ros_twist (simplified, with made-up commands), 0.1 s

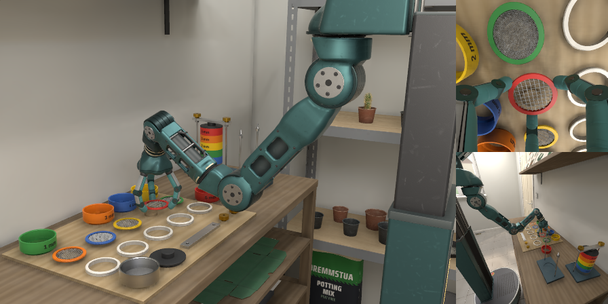R 573 -38 38, 0 0 -100, -75 66 0, 67, tips 0 -40 152, 37 21 152, -36 21 152. Base. Camera -184 979 509, 45 -86 -25, -88 -47 2

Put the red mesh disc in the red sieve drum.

twist: {linear: {x: -0.048, y: -0.189, z: 0.044}, angular: {x: 0.00, y: -0.01, z: -0.09}}
gripper: {position: 0.052}
thumb: {thumb_x: 0.000, thumb_y: 0.000, thumb_z: 0.000}
index: {index_x: 0.000, index_y: 0.000, index_z: 0.000}
middle: {middle_x: 0.000, middle_y: 0.000, middle_z: 0.000}
cmd_vel: {linear: {x: 0.000, y: 0.000}, angular: {z: 0.00}}
